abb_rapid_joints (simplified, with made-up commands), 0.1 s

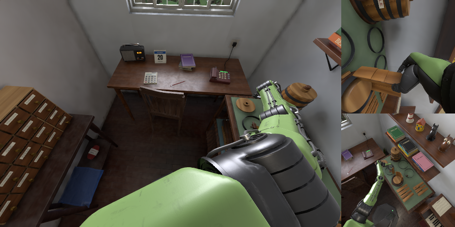R joints 15 59 36 -100 49, 140 -726 1011, -76 25 -60, -34 -94 5, 20, tips 15 23 124, 16 71 125, 6 45 63, -10 43 56. Torso joints 843. Base. Camera 114 -30 1585, 50 -22 -84, -41 -91 0
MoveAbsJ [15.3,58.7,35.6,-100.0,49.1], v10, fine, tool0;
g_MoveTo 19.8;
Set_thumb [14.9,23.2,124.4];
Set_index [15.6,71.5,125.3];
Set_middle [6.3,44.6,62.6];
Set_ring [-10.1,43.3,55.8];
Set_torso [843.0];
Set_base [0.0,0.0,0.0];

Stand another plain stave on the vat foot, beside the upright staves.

MoveAbsJ [16.7,57.8,33.4,-103.8,49.3], v200, fine, tool0;
g_MoveTo 4.6;
Set_thumb [17.1,40.3,120.4];
Set_index [17.5,55.2,121.3];
Set_middle [6.2,44.6,62.5];
Set_ring [-10.0,42.6,56.5];
